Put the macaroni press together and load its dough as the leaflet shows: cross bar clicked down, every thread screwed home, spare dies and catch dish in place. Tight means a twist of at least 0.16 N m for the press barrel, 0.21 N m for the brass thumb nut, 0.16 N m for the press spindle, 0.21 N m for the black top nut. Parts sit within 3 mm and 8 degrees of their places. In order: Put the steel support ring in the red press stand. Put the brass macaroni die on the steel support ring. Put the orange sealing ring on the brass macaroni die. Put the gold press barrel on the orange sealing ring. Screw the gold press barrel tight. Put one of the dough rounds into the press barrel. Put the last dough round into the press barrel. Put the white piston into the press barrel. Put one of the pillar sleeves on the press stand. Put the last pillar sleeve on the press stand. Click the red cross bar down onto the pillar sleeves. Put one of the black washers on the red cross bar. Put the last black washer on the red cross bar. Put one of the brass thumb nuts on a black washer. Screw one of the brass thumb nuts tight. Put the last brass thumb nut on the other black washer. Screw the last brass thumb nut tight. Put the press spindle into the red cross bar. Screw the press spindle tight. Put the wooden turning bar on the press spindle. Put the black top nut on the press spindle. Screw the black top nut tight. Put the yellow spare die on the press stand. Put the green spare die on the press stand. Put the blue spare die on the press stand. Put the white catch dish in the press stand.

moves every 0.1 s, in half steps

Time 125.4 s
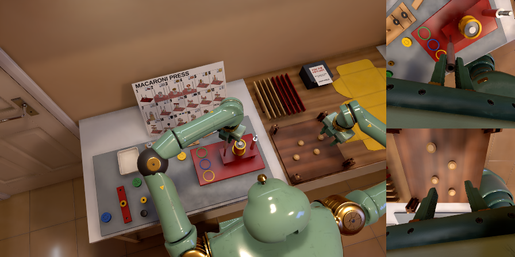C565 R621767363500600500547500412050e672724312 L515746353500600500586500448017e456692312

L500568500
L501576499
L500578497
L499574499
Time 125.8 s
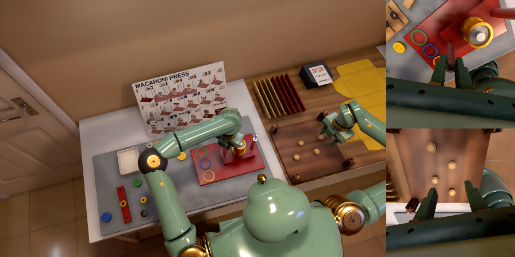C565 R621767363500600500547500412050e672724312 L515763353500600500586500448017e454701315

L499558499
L500538497
L500518497
hold
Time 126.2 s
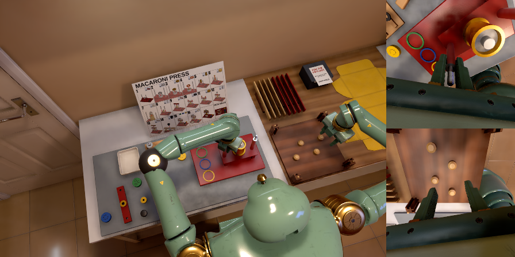C565 R621767363500600500547500412050e672724312 L515771353500600500586500448017e453707317

hold
hold
L501498499500500500515
hold
hold
